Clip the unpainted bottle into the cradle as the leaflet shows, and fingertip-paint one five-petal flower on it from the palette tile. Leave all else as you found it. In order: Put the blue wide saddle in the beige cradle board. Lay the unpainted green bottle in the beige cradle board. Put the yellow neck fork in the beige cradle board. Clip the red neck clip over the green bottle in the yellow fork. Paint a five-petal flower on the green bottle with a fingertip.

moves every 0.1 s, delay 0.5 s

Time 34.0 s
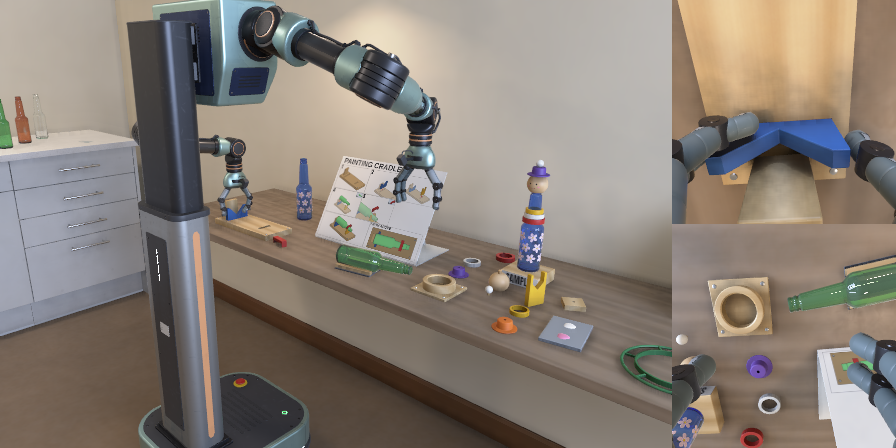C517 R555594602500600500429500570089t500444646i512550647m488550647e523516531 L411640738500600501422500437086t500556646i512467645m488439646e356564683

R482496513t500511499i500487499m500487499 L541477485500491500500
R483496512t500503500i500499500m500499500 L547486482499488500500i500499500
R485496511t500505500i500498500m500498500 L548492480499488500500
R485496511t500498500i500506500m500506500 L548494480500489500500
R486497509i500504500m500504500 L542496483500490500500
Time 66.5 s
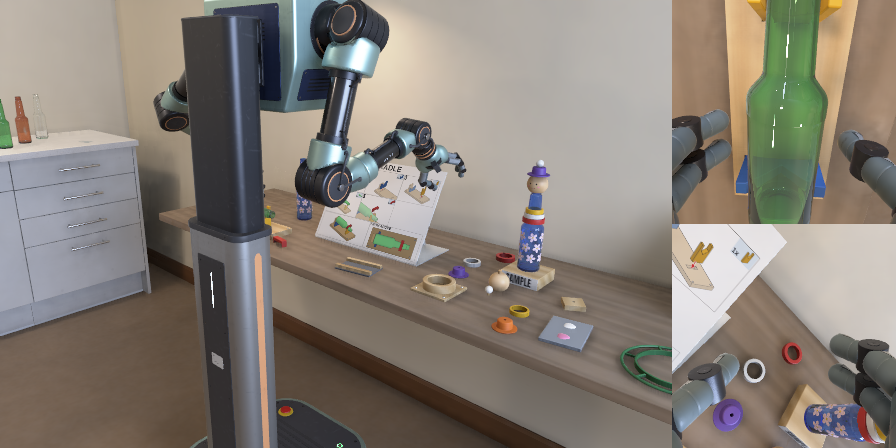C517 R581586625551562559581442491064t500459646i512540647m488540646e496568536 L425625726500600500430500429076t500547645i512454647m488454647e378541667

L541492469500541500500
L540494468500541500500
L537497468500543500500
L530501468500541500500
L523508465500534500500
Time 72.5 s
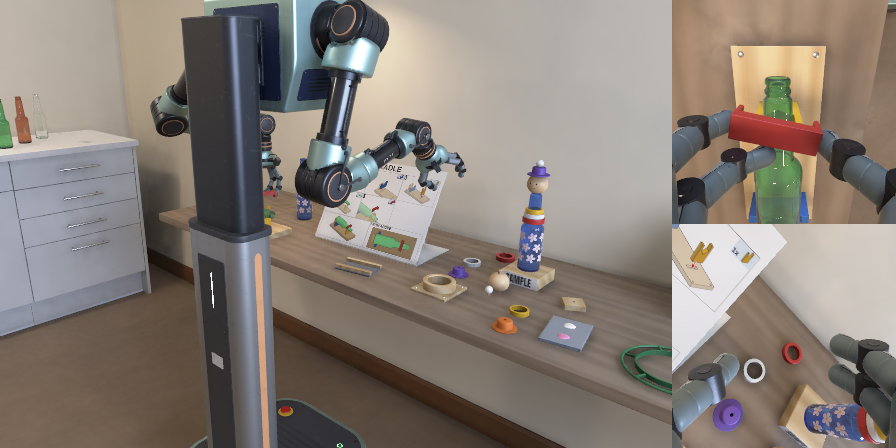C517 R581586625551562560581442491064t500459646i512540647m488540646e496568536 L439616711500600500440499420039t500530645i512459647m488487642e378544663

L500499499
hold
L499500497501499500500
L498501496502499500500
L497502496503499500500
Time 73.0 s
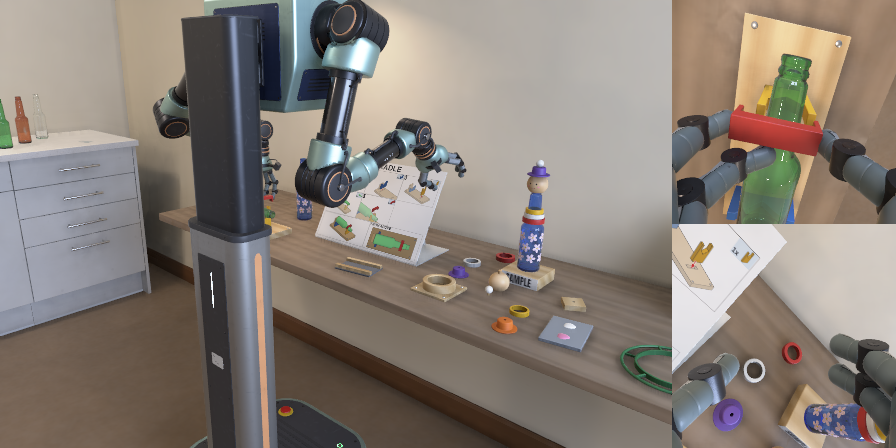C517 R581586625551562559581442491064t500459646i512540647m488540646e496568536 L439621713500600500442500419039t500530645i512459647m488487642e381547661

L497503495502498500500
L498503496502499500500
L498504497
L499504498
L500504499
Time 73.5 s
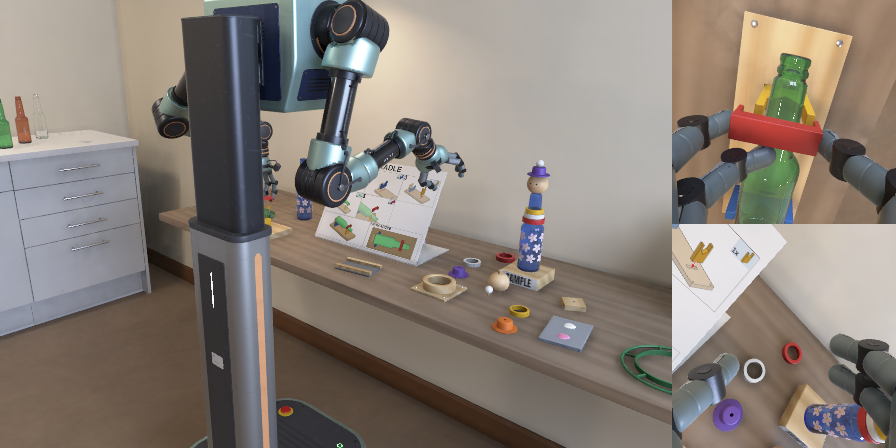C517 R581586625551562559581442491064t500459646i512540647m488540646e496568536 L438622712500600502443502418039t500530645i512459647m488487642e379547660

L500504499
L500504499
L500504499
L500504499
L500504499
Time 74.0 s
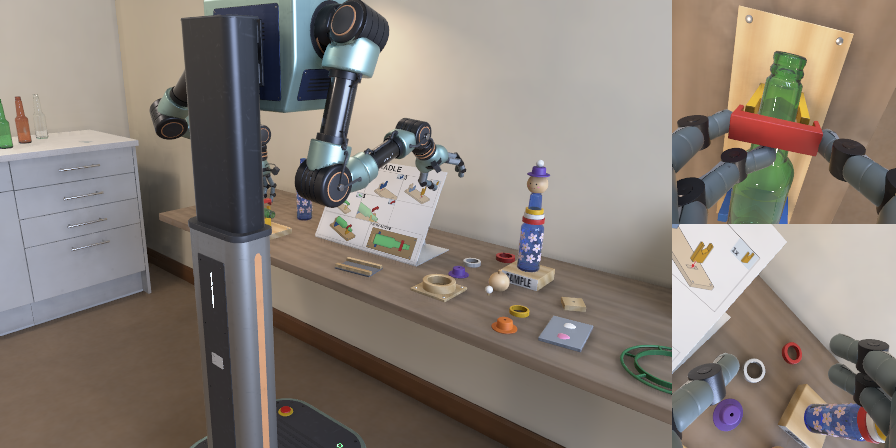C517 R581586625551562559581442491064t500459646i512540647m488540646e496568536 L437625711500600504443503418039t500530645i512459647m488487642e379548658

L500504499
L500504499
L500504499i500533492m500501500
L500506499
L499507499500499500500
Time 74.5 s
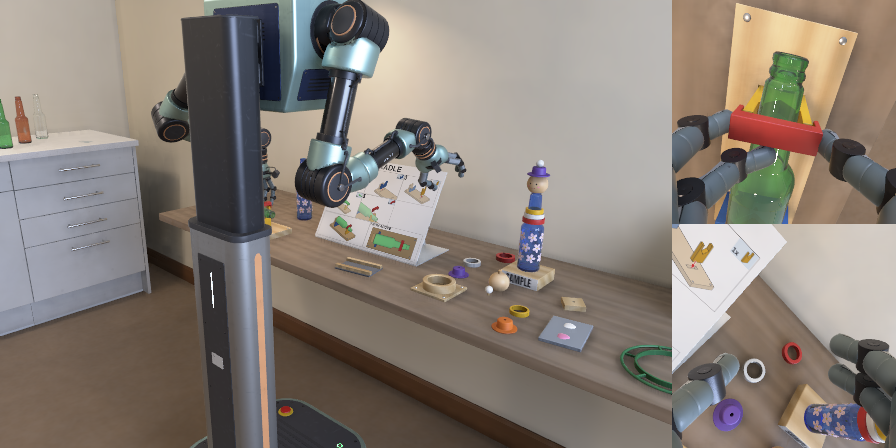C517 R581586625551562559581442491064t500459646i512540647m488540646e496568536 L437628711500600504443503418039t500530645i512459647m488487642e381550656

L499499499m500498502
L499499499499500500500
L500500500t500477493i500528495m500499501
hold
hold
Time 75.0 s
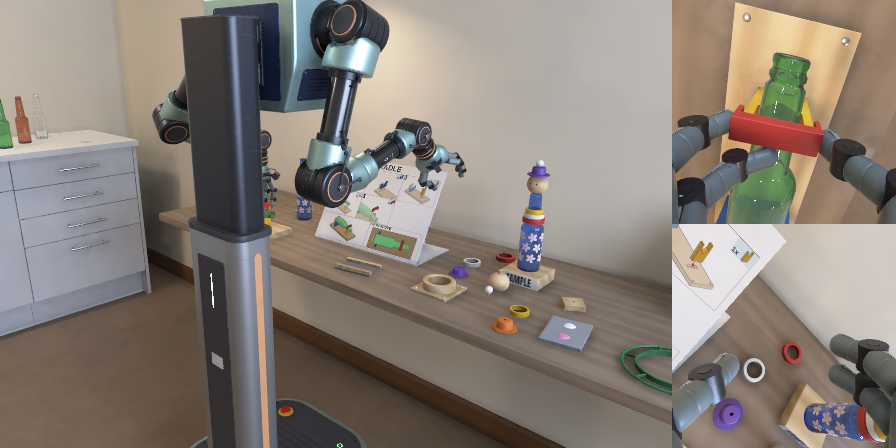C517 R581586625551562560581442491064t500459646i512540647m488540646e496568536 L438629711500600505443504418038t500530645i512460647m488489641e382551656

hold
R506505489493494497500t500492500i500507500m500508501 Lt500488497i500517498
R512512477486488495500t500484500i500516500m500516501 L500499499t500499500i500502500m500501500
R518517467481482493500t500479500i500523500m500523500 Lt500502500i500499500m500499500
R520519463479479493500t500475500i500523500m500526500 Lt500503500i500498500m500497500
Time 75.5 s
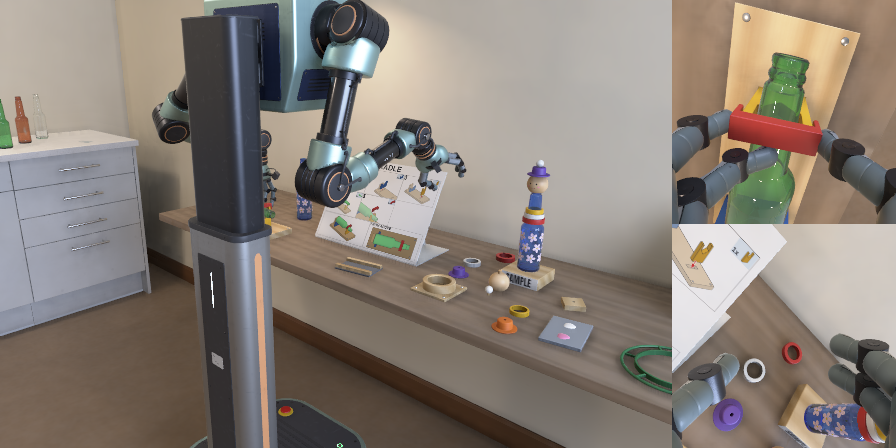C517 R581586625551562560581442491064t500459646i512540647m488540646e496568536 L437628711500600504443503418038t500529645i512458647m488488642e381550656

R521521461478477493500t500481500i500520499m500515500 Lt500504500i500497500m500495501
R521522460478475493500t500488499m500510499 Lt500508500i500494500m500487502
R521522459479474493500m500504499 L499499500t500513500i500489499m500473504
R521521459480473494500i500501500 Li500493499m500469504
R522521460480472496500 L499496500i500499499m500480502
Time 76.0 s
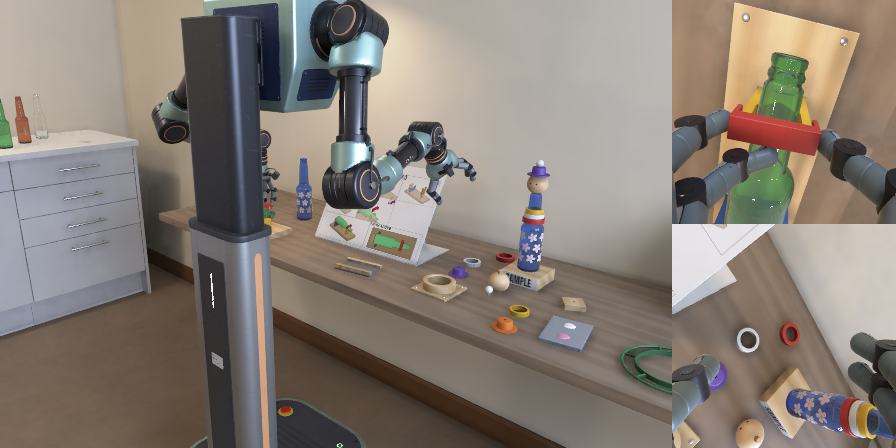C517 R587592613544572554573437525109t500436646i512562648m488564648e518565517 L437628711500600504443503418042t500532645i512456647m488488641e381550656

R521521461482471497500 L500493499i500504500m500492501
R521521461483470497500 L500490499i500506500
R521522460484470498500 L499489499i500507500
R521521460485469499500 L499487500i500505500
R521521460486468499500 L499486500
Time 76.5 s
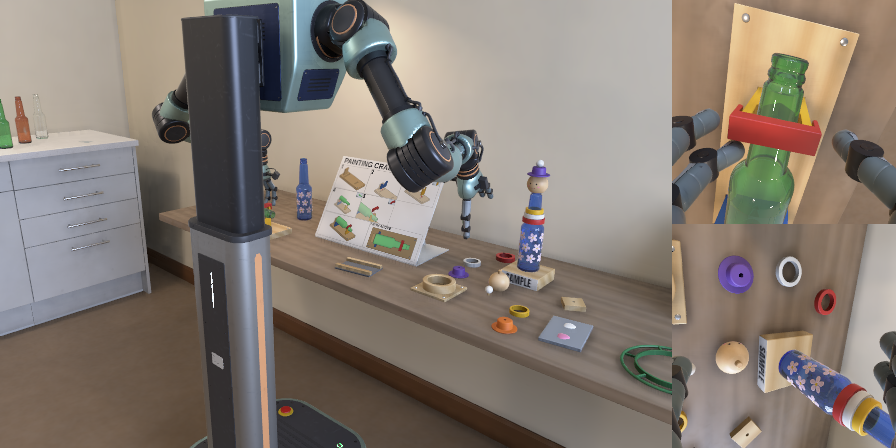C517 R600606590527588539536453580126t500424645i512574647m488573647e546545497 L437627711500600504443503418075t500545645i512448646m488457646e381550656

R521522460487468500500 L499485500
R522522460487468502500 L499486499m500499500
R521521461489468503500 L500487499
R520521462490468504500 L499488499
R518519466492471504500 L499489499
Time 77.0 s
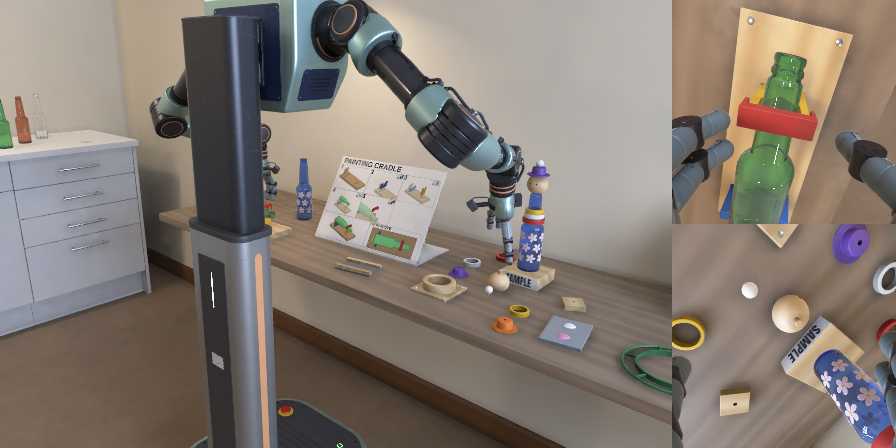C517 R610617570513596527489475596126t500424645i512574647m488573647e555536495 L438622711500600504443503418072t500545645i512455647m488456647e378546659

R514515472494476503500 L499490500
R508508483497486502500 L499493500
R502502493498494500500 L499497499
hold
hold
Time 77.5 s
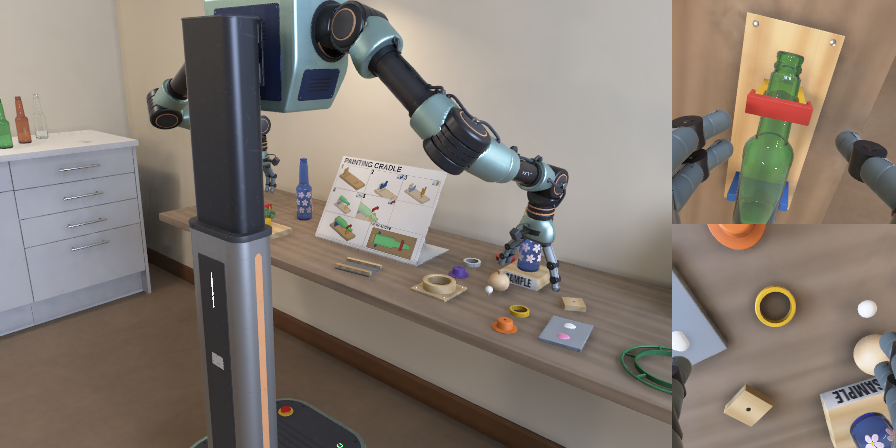C517 R621629550495599511438489578126t500424645i512574647m488573647e559542505 L438615711500600504443503418073t500546645i512455647m488455647e374540664

hold
hold
R500500500
hold
hold
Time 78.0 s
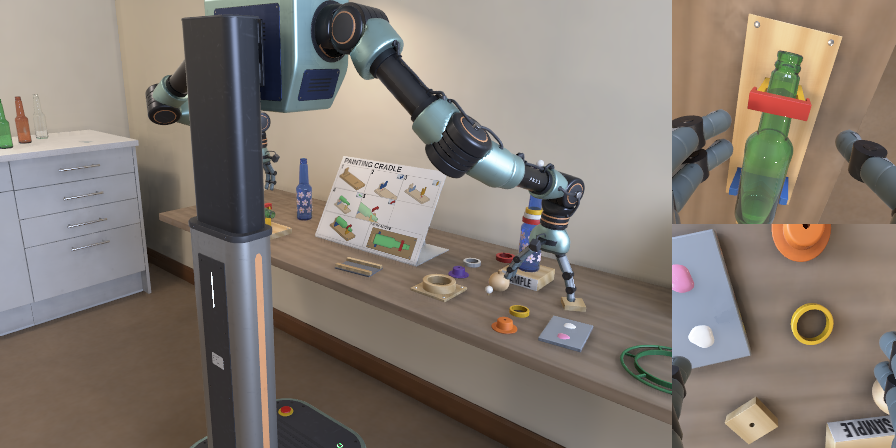C517 R623631545493600507428490569126t500424645i512574647m488573647e561544509 L437614711500600504443503418073t500546645i512455647m488455647e373538665

hold
R501513498
R502527497
R502531498
R501526498500501500500
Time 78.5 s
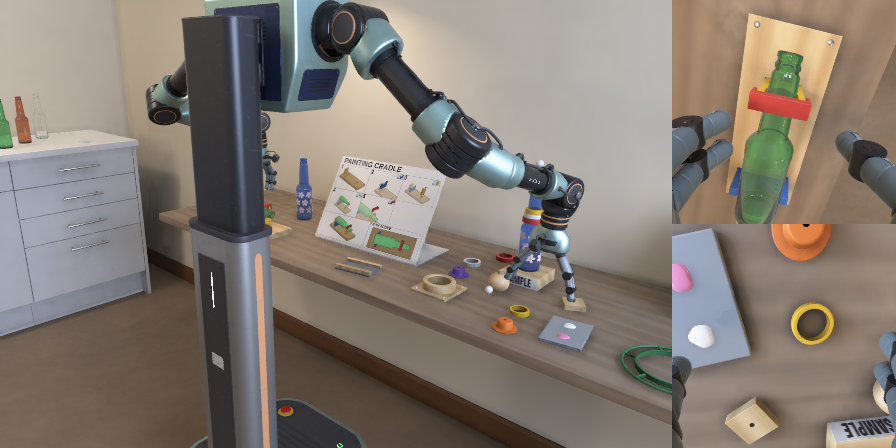C517 R623632545493600507428490569126t500424645i512574647m488573647e561544509 L438614711500600504443503418073t500546645i512455647m488455647e374538665

R500520499
R499512499
R499505499
hold
Rt500501500
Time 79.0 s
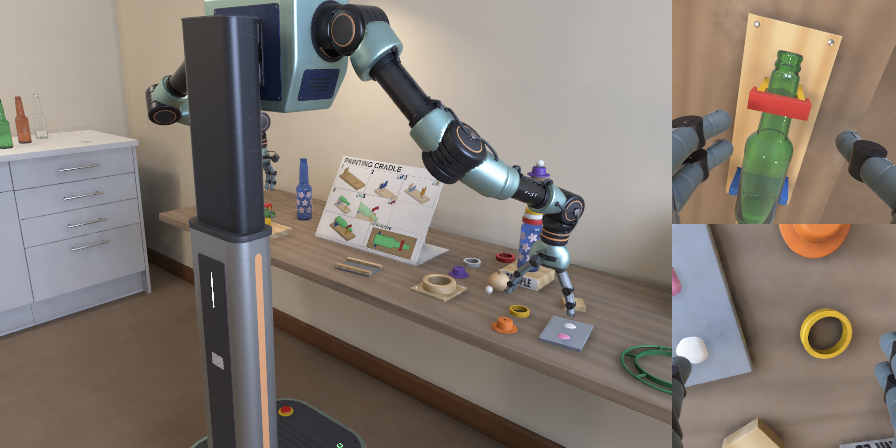C517 R624645545492599507429489570126t500424645i512574647m488574647e561550518 L438614711500600504443503418073t500546645i512455647m488455647e374538665

hold
R500498499
R499485499 L500496500
R498471500501499500500t500501501 L499492500499499500500
R490464505500494498500 L499490499
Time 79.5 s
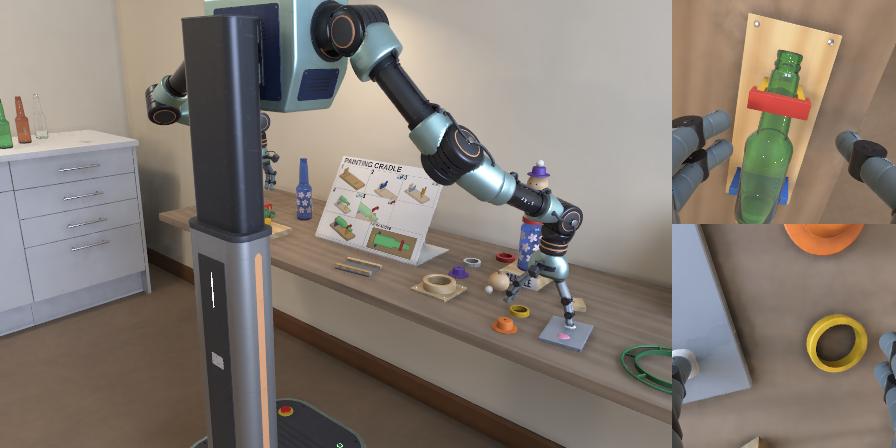C517 R624647545493600507429490570126t500425645i512574647m488574647e561551521 L437614711500600504443503418073t500546645i512455647m488455647e373538665

R481462511500488495500t500499500 L499490499499500500500
R473464516499479492500t500499500 L499490499
R470468519498471489500 L499490499499500500500
R466470522497467488500 L499490500498500500500
R463470523496466488500t500501500 L499489500
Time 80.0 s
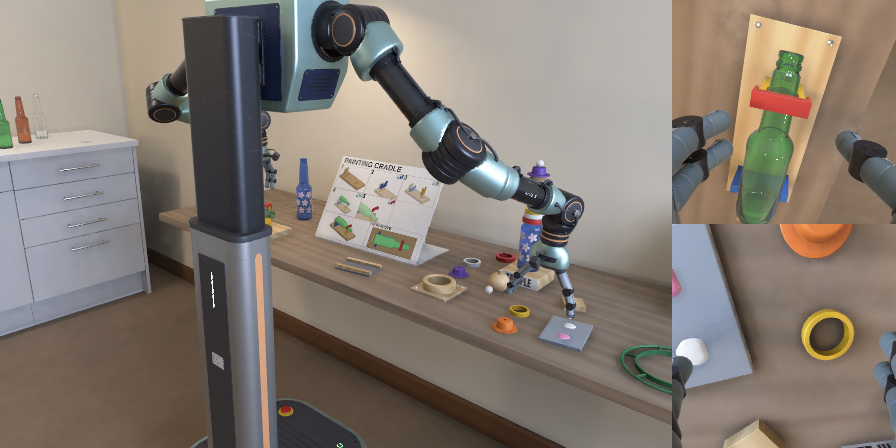C517 R621635546495600506425492565126t500425646i512574647m488574647e559547512 L438611711499600503444502417073t500546645i512455647m488455647e373535667

R465472521495469490500 L499490500499500499500
R471476518495475492500 L499491499
R482484512496484495500 L500493499499500500500
R493493504
hold
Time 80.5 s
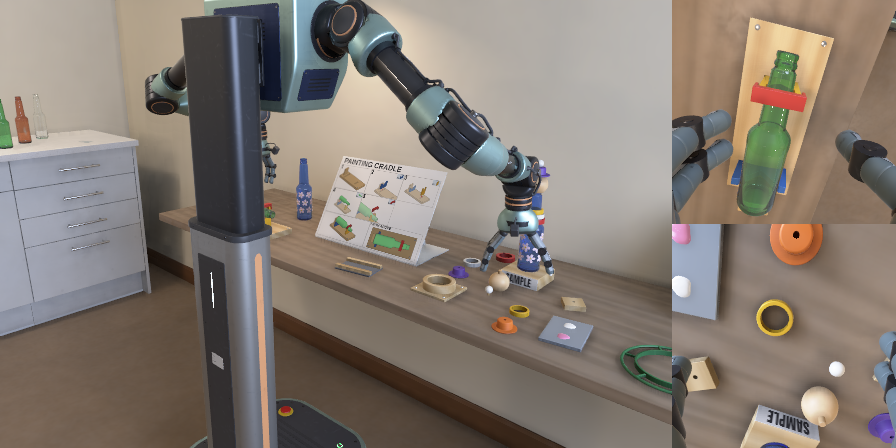C517 R606620555512599502403511522126t500425646i512574647m488574647e555535494 L438606711499600501444501417073t500546645i512455647m488455647e371529671

R500500499
hold
hold
hold
L498500500
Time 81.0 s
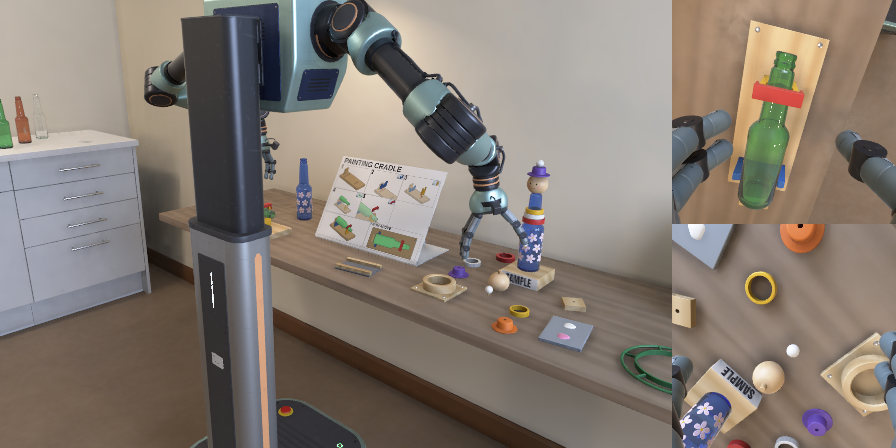C517 R599613561520598501402520497126t500425646i512574647m488574647e553534492 L438604711500600500444500417073t500546645i512455647m488455647e371525673

hold
hold
hold
B500502500
B499505500
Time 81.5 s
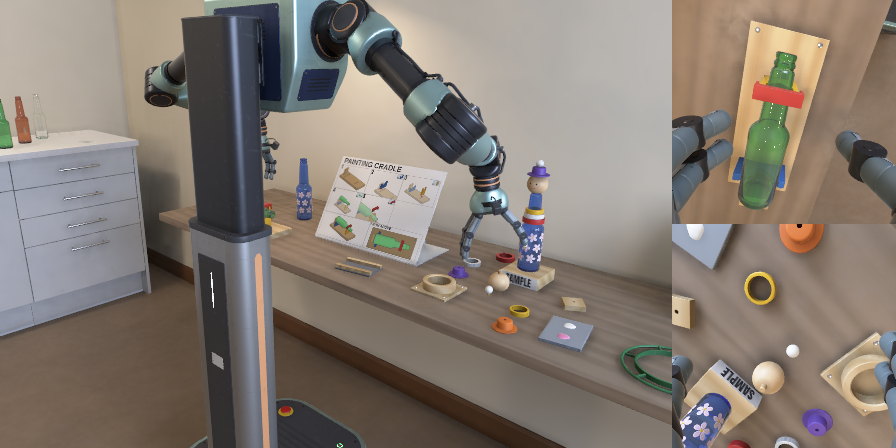C517 R599613561519598501402519497126t500425646i512574647m488574647e553534492 L437604711500600500444500417073t500546645i512455647m488455647e371525673

B497511500
B496516500
B495522500
B494527500
B493532499
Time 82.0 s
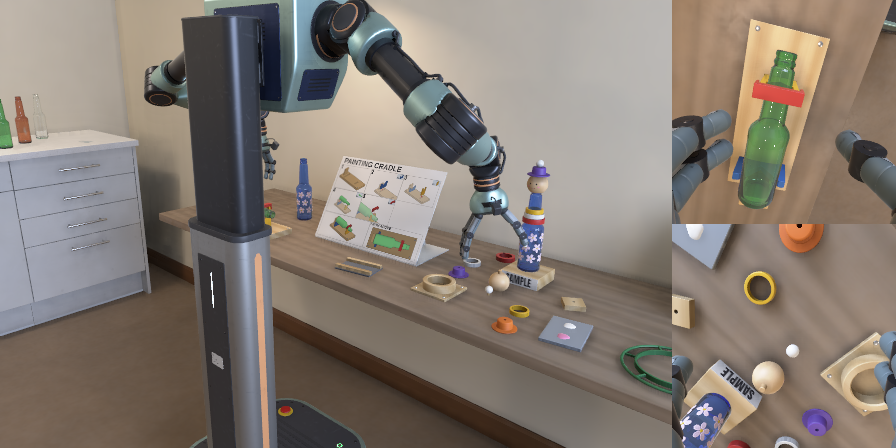C517 R598613561519598501402519497126t500425646i512574647m488574647e553534492 L437604711499600500444500417073t500546645i512455647m488455647e370525674

B492536499
B491540500
B490544500
B490548499
B488553499
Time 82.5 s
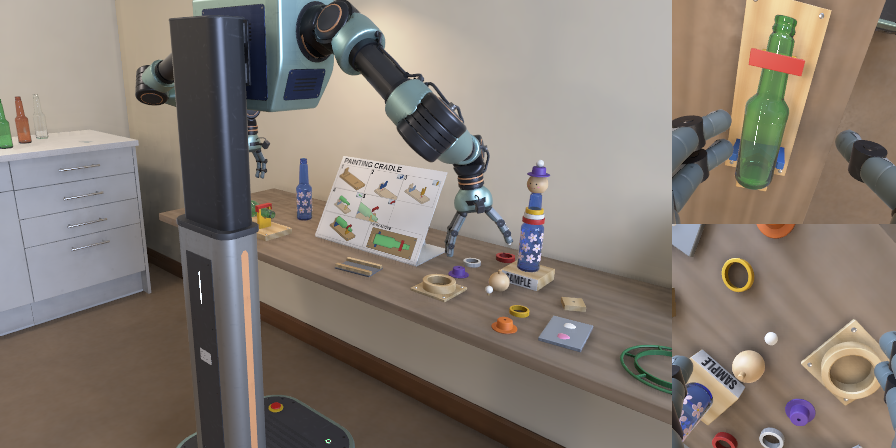C517 R587613567519598501402519497126t500425646i512574647m488574647e541534498 L426604718499600500444500417073t500546645i512455647m488455647e359525680

B487556499
B487559500
B487562499
B486565499
B485567499
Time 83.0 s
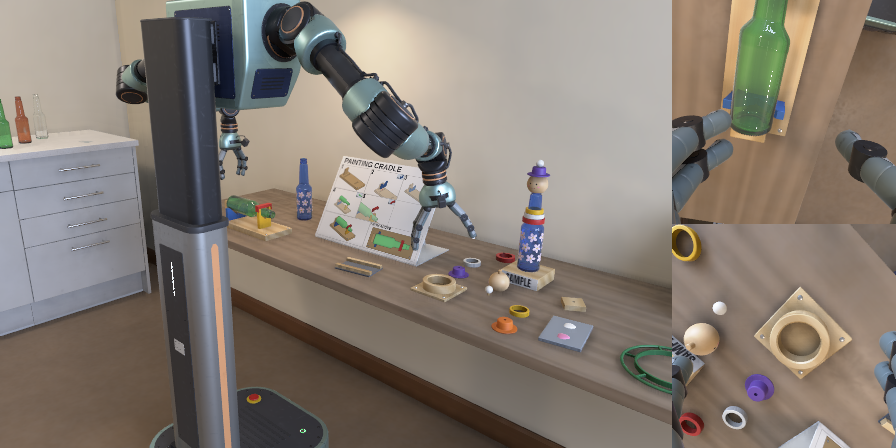C517 R566613580519598501402519497126t500425646i512574647m488574647e520534511 L405603731499600500443500418073t500546645i512455647m488455647e338525693

B484569500
B484571499
B484572499
B484575499
B483575499
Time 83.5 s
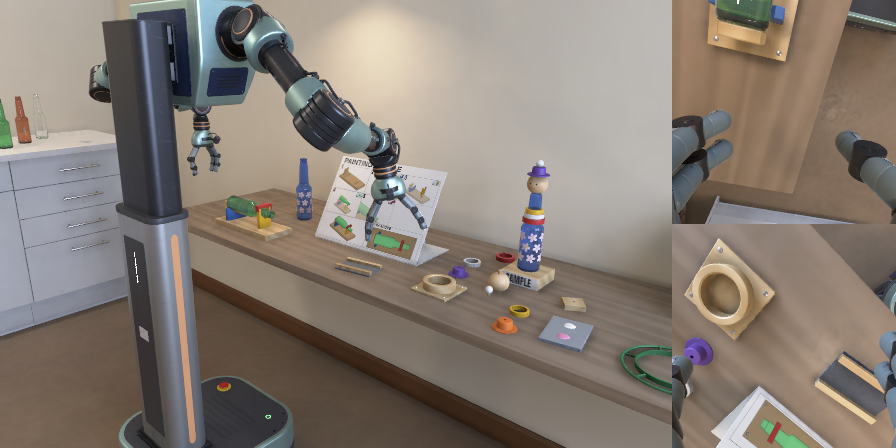C517 R536613597519598501402519498126t500425646i512574647m488574647e490534529 L375604749499600500443500418073t500546645i512455647m488455647e308525711

B484573499
B483574499
B484572499
B484572499
B484571500
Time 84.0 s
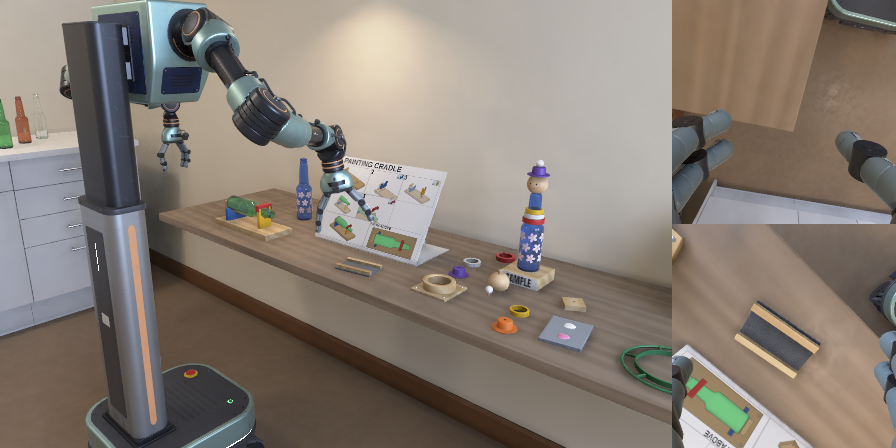C517 R498613619519598501402519498126t500425646i512574647m488574647e456534549 L338604771500600500443500418073t500546645i512455647m488455647e275525732

B485569500
B485568499
B486564499
B486562499
B487558499
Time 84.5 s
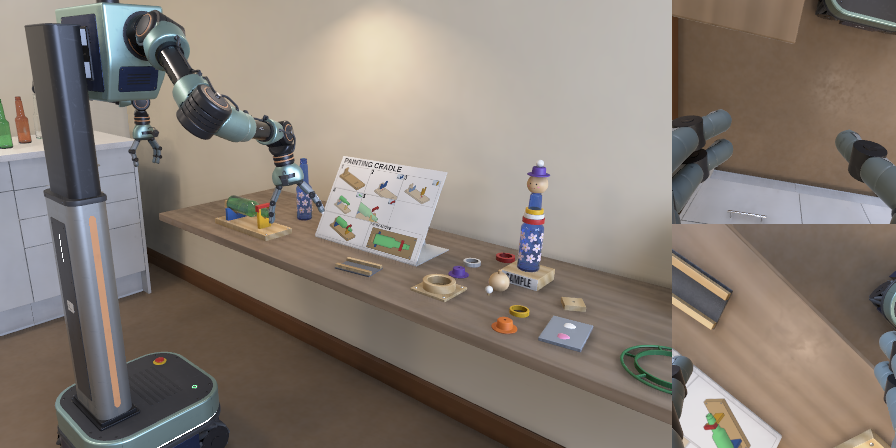C517 R467613638519598501402519498126t500425646i512574647m488574647e421534569 L308604790500600500443500418073t500546645i512455647m488455647e240525753

L501498498 B487556499
B489551500
B489549500
B490545499
B491541499
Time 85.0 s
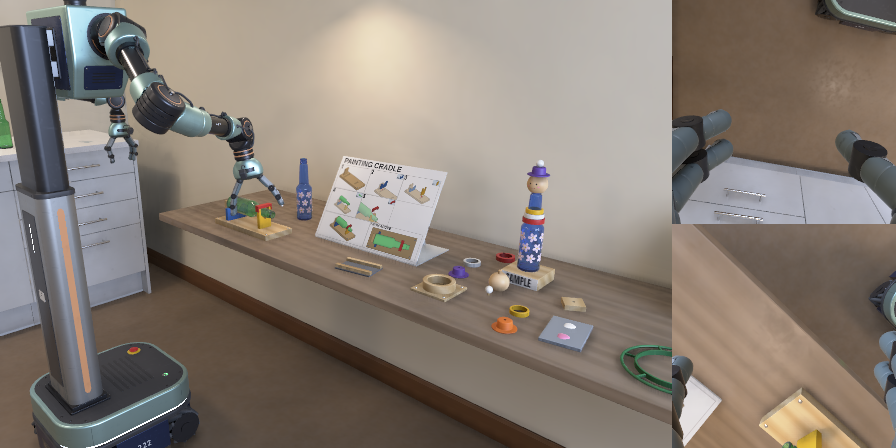C517 R434613657519598500402519499126t500425646i512574647m488574647e390534587 L275604810500600500442500418073t500546645i512455647m488455647e210525772

B492536500
B493530500
B494525500
B496521500
B497516500
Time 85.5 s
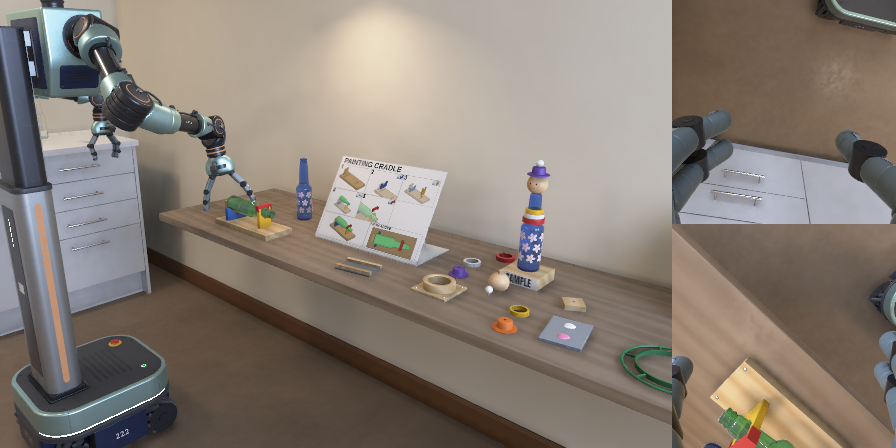C517 R413613670519598500402519499126t500425646i512574647m488574647e368534601 L254604823500600500442500418073t500546645i512455647m488455647e189525786

B498510499
B498505500
hold
hold
hold
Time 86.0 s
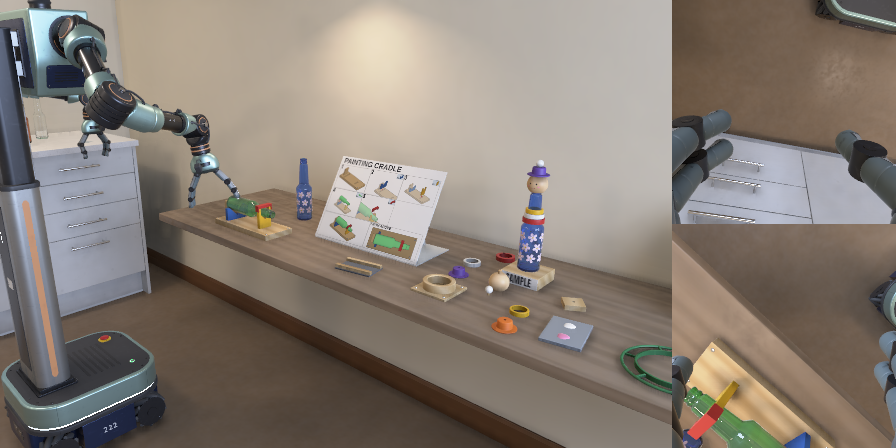C517 R403613676519598500402519499126t500425646i512574647m488574647e357534608 L244604829500600500442500418073t500546645i512455647m488455647e177525793

hold
hold
R499499502
R499499514
R499500530
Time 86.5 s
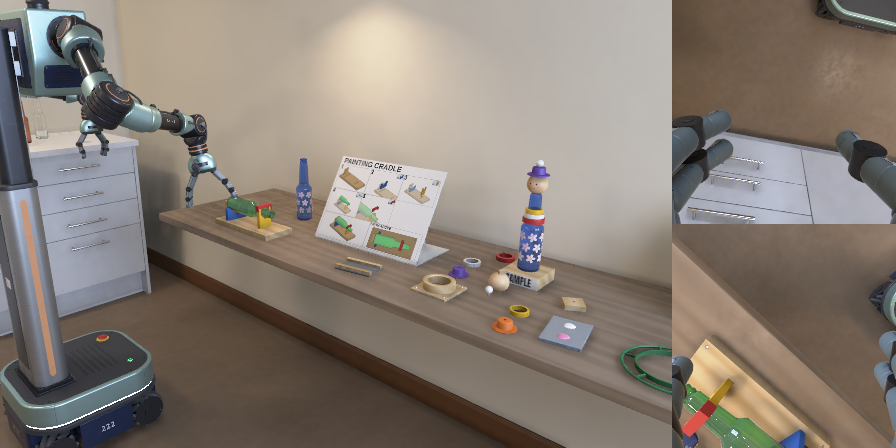C517 R402613676519598501402519499126t500425646i512574647m488574647e356534608 L244603829500600500442500418073t500546645i512455647m488455647e176525793

R499500544
R499499551
R498498556
R498499555
R498500555
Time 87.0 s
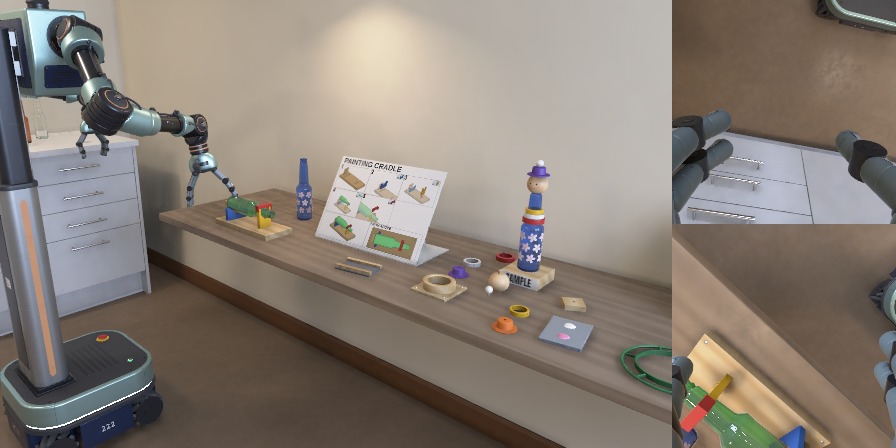C517 R402613685519598501402519499126t500425646i512574647m488574647e351544615 L244603829500600500442500418073t500546645i512455647m488455647e176525793

R498502555500500499500
R498507552
R498514545
R499520527
R500523509
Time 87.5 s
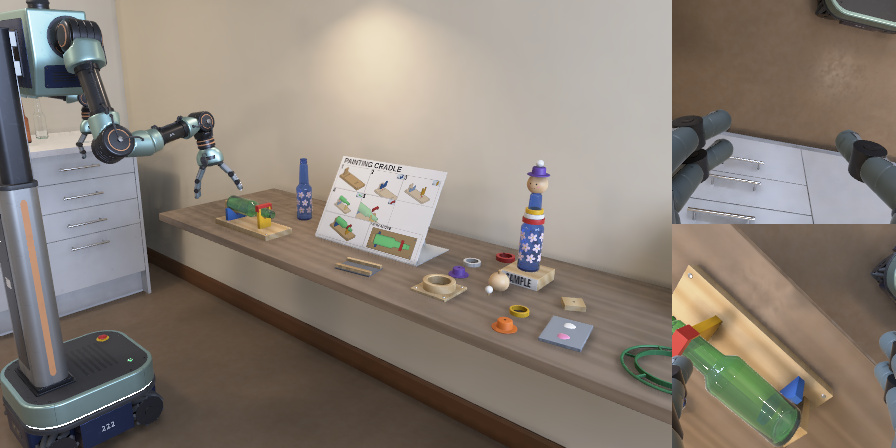C517 R402613711519598500402519499126t500425646i512574647m488574647e339567651 L244604830500600500442500418073t500546645i512455647m488455647e176525793

R500515499
R500505497
hold
hold
hold
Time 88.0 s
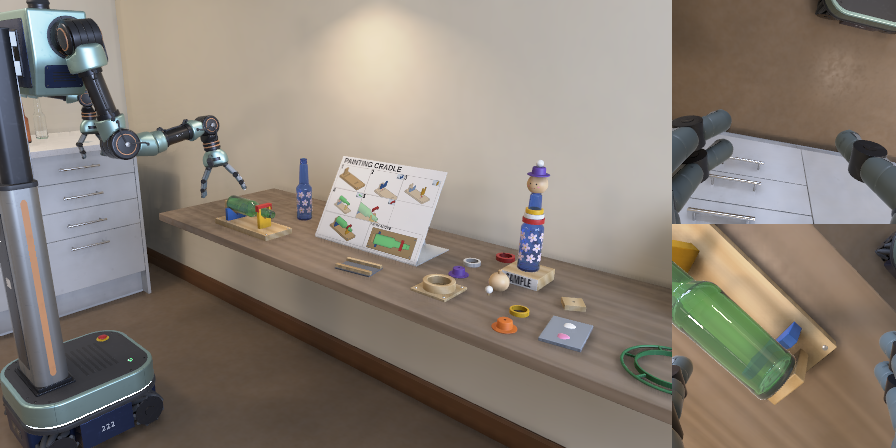C517 R401623731519598500402519498126t500425646i512574647m488574647e334569674 L243604830500600500442500418073t500546645i512455647m488455647e176525793

hold
hold
R501499498
hold
hold
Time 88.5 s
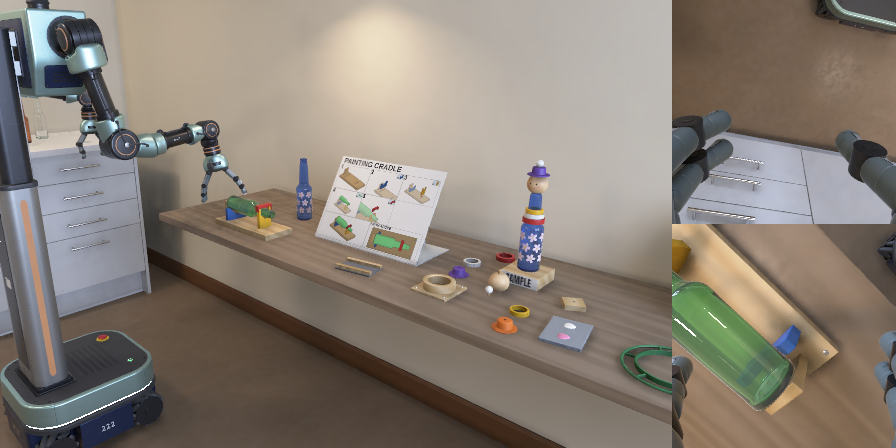C517 R401623731520598500402520498126t500425646i512574647m488574647e334569673 L243604830500600500442500418073t500546645i512455647m488455647e176525793

hold
R500501499
R500503498
R500504498
R501504498
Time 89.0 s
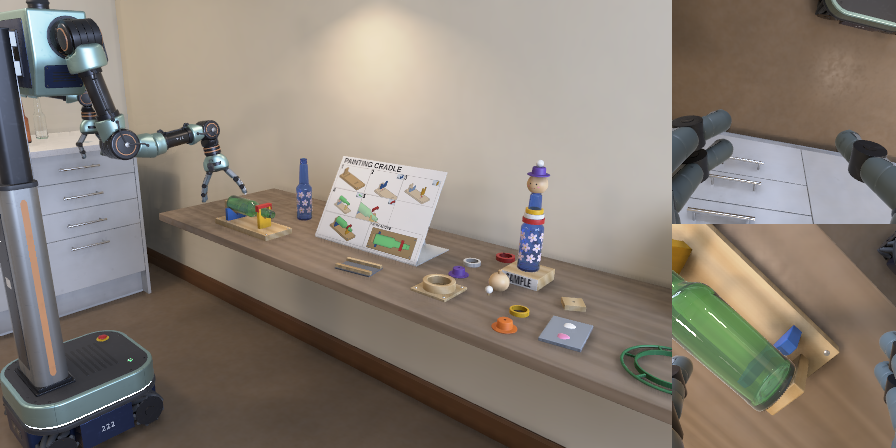C517 R401623730520598500402520498126t500425646i512574647m488574647e334569673 L243604830500600500442500418073t500546645i512455647m488455647e176525793

R501504499
R501505499
R500505499
R499505499
R499504499
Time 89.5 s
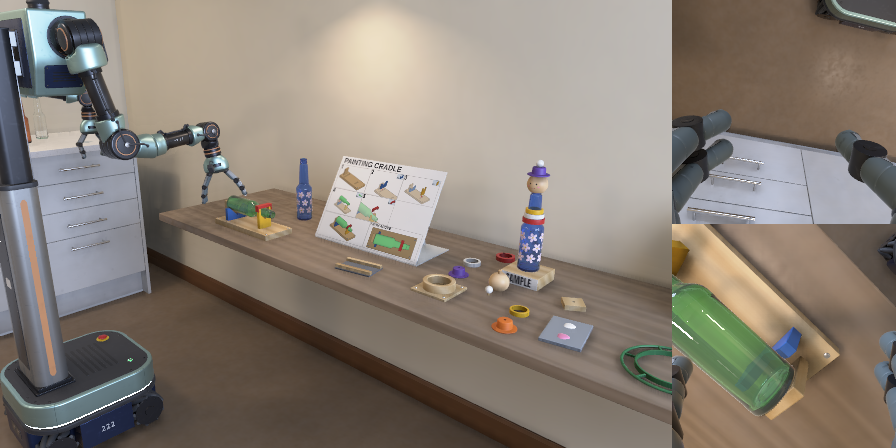C517 R401625730520598500402520498126t500425646i512574647m488574647e334569673 L243604830500600500442500418073t500546645i512455647m488455647e176525793

R500505499
R500505499
R500499499
hold
hold
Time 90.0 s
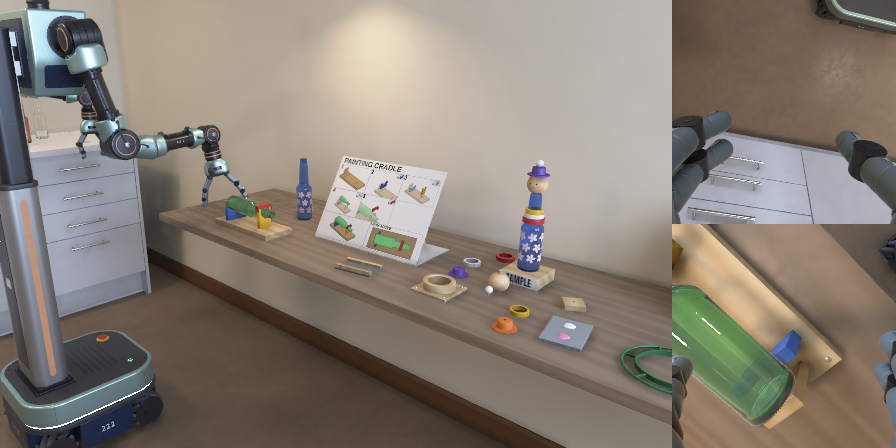C517 R402628730520598500402520499126t500425646i512574647m488574647e334569673 L243604830500600500442500418073t500546645i512455647m488455647e176525793

hold
hold
hold
hold
R500496498499500500500
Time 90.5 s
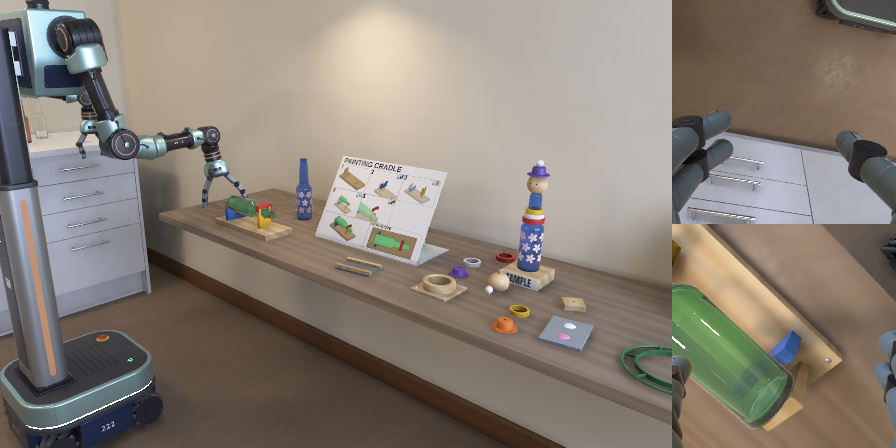C517 R402628730520598500402520499126t500425645i512574647m488574647e334569673 L244604830500600500442500418073t500546645i512455647m488455647e176525793

R500493499
R501494505
R502499510
R502504507
R501507502
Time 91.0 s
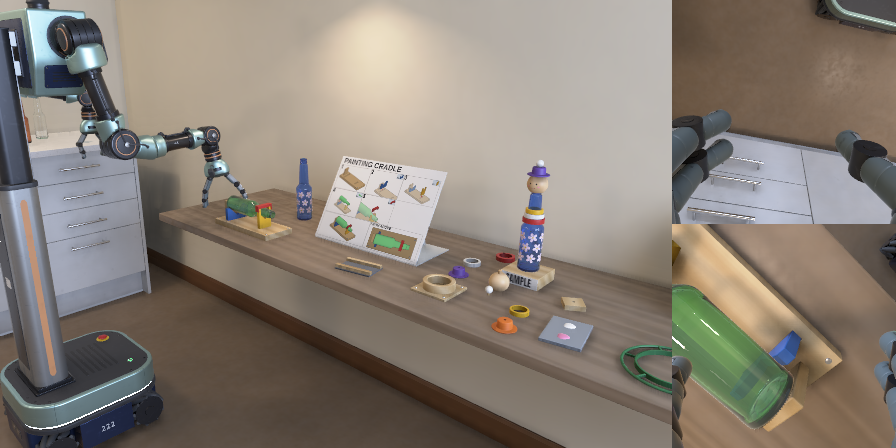C517 R402627730520598500402520498126t500425645i512574647m488574647e334569673 L243604830500600500442500418073t500546645i512455647m488455647e176525793

R500506499
hold
R499497498
R499493499
R495493501
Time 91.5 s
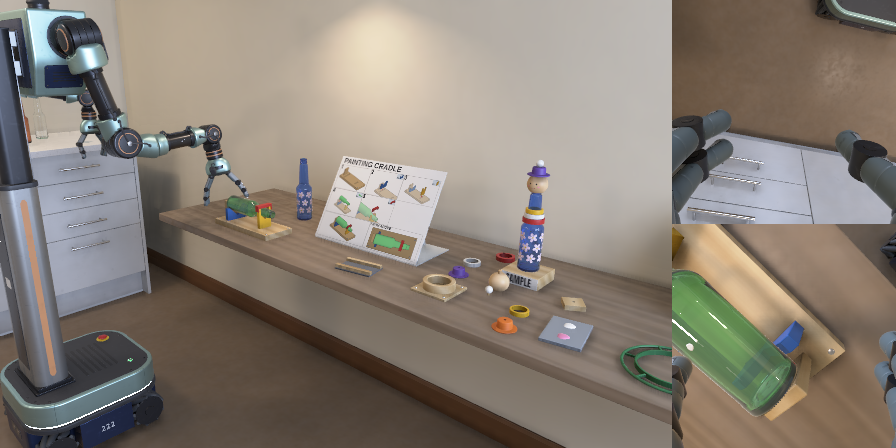C517 R402629733520598499402520498126t500425645i512574647m488574647e335568677 L244604830500600500442500418073t500546645i512455647m488455647e176525793

R492495503
R493502502
R497506500
R499506499
hold
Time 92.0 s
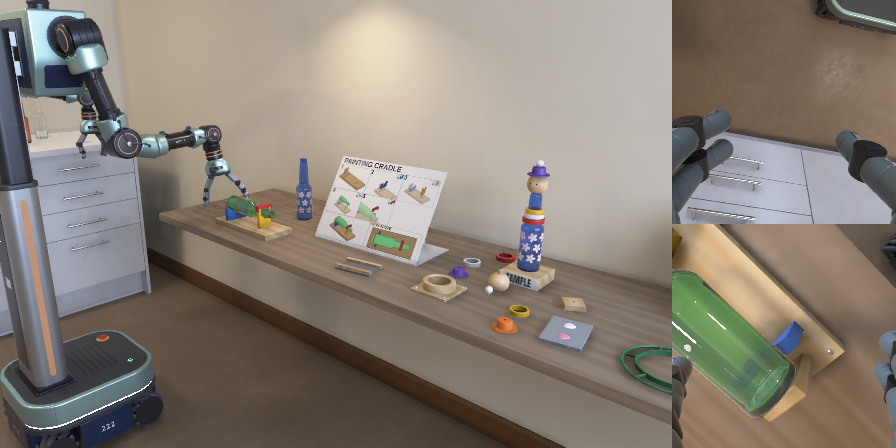C517 R401627734520598500402520498126t500425645i512574647m488574647e334568677 L244604830500600500442500418073t500546645i512455647m488455647e176525793

R500497499
R499493498
R496493494
R492496490
R493503491
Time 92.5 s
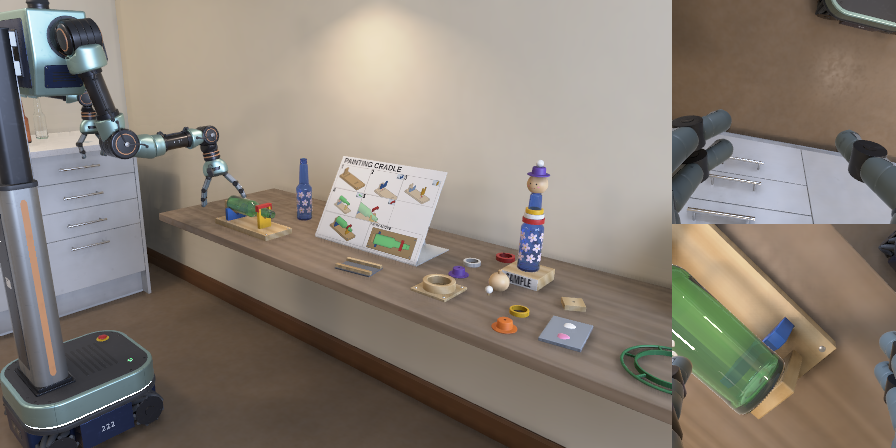C517 R400628734520598500402520498126t500424645i512574647m488574647e332569677 L243604830500600500442500418073t500546645i512455647m488455647e176525793

R497506496
R500506499
hold
R500497499
R500493498
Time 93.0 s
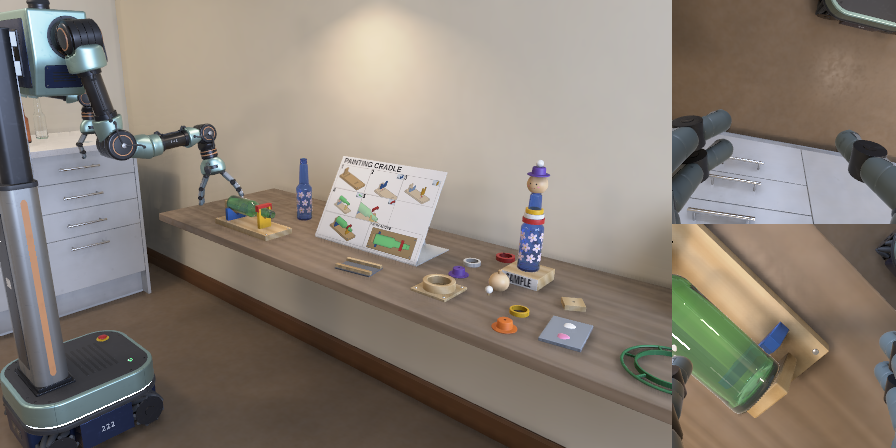C517 R397627732520598500402520498126t500425645i512574647m488574647e330569675 L243604830500600500442500418073t500546645i512455647m488455647e176525793

R503494494
R504498490
R503503491
R501506496
R500506499
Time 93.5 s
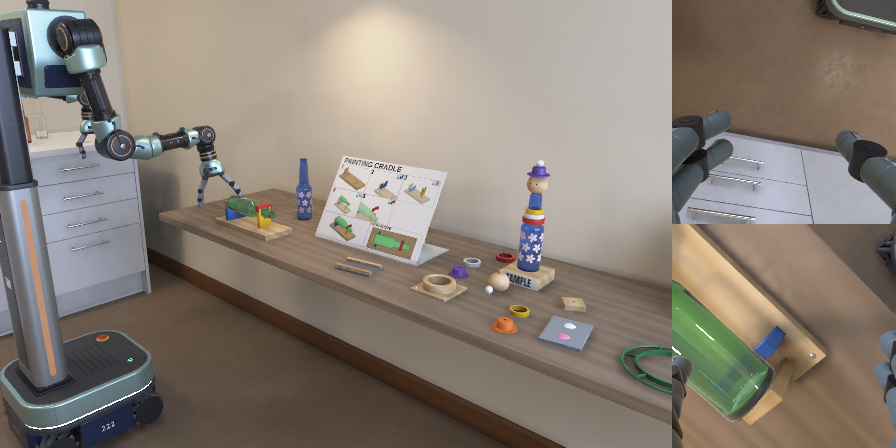C517 R397627732520598500402520498126t500425645i512574647m488574647e330569675 L243604830500600500442500418073t500546645i512455647m488455647e176525793

hold
R500497499
R500491499
R500479499
R500471499
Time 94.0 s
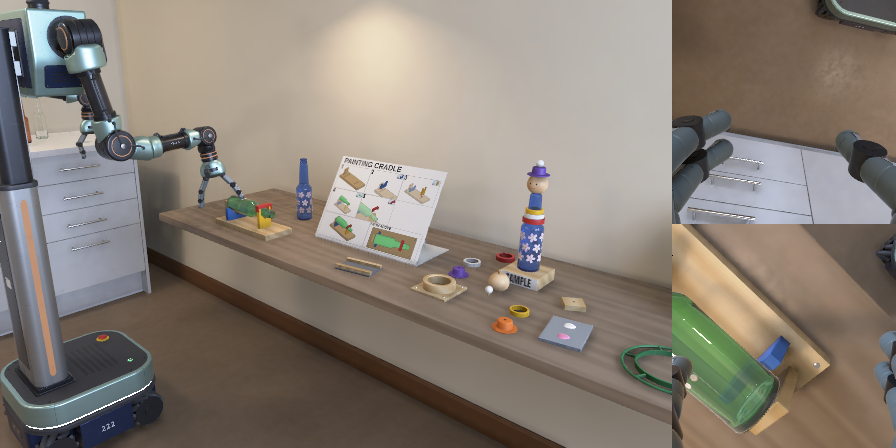C517 R398629729520598500402520498126t500425645i512574647m488574647e331570672 L243604830500600500442500418073t500546645i512455647m488455647e176525793

R500479498
hold
R500498499
hold
R499498499
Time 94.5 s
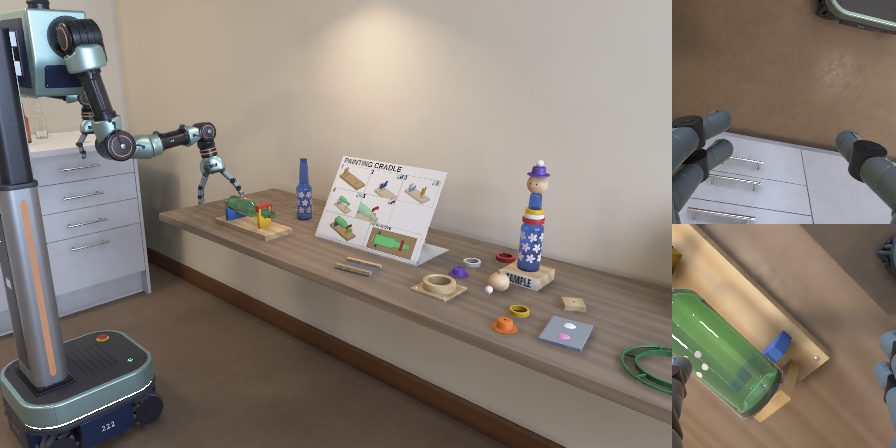C517 R398620729520598500402520498126t500425645i512574647m488574647e331570672 L244604830500600500442500418073t500546645i512455647m488455647e176525793

R497489497501500500500
R494479493
R487474485
R480475478
R477477475
